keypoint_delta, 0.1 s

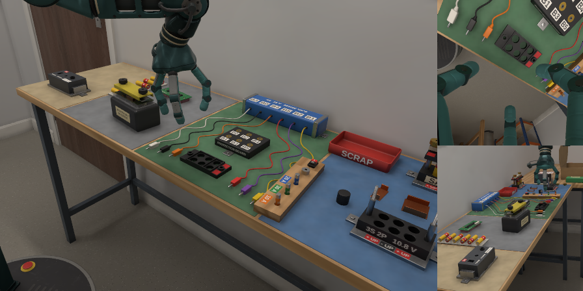R -73 321 729, 16 98 -10, 83 -19 -53, 86, tips 0 -57 153, 42 24 153, -42 24 153. Base. Camera 1272, 1 49 87, 100 -2 0

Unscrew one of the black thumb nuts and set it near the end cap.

R488494549516495500479505508t500508500i490494500m510494500 B500500500
